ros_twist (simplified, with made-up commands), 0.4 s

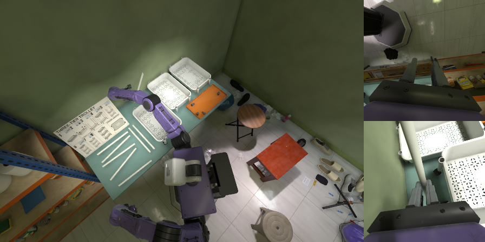R 368 -735 164, -51 -37 -78, -53 85 -5, 13. L 430 100 144, 0 0 -100, 97 25 0, 38. Base. Camera 97 87 1259, -5 -43 -90, -99 16 -2

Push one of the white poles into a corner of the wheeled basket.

right_twist: {linear: {x: -0.052, y: -0.022, z: 0.058}, angular: {x: -0.32, y: 0.61, z: 0.04}}
right_gripper: {position: 0.000}
left_twist: {linear: {x: 0.000, y: 0.000, z: 0.000}, angular: {x: 0.00, y: 0.00, z: 0.00}}
left_gripper: {position: 0.038}
cmd_vel: {linear: {x: 0.000, y: 0.000}, angular: {z: 0.000}}
